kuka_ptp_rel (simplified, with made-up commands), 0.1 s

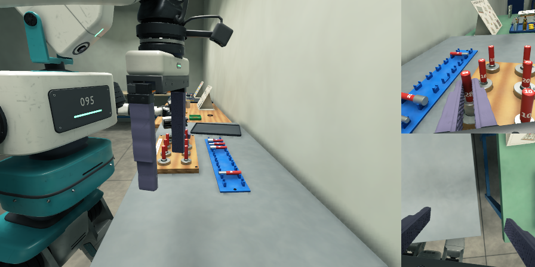R joints 120 37 -91 98 116 -103 64, 420 -160 225, 0 0 -100, 0 -100 0, 128. L joints 114 133 -118 106 -34 72 -90, 299 422 84, 62 -74 -27, -77 -64 0, 14. Torso joints 333. Base. Camera 534 -454 367, -18 94 -29, 98 19 2

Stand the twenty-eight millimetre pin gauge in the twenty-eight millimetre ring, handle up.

L: PTP_REL {A1 0.10, A2 -0.01, A3 -0.36, A4 -0.16, A5 -0.04, A6 -0.05, A7 -0.29}
L: GRIP(7.6)
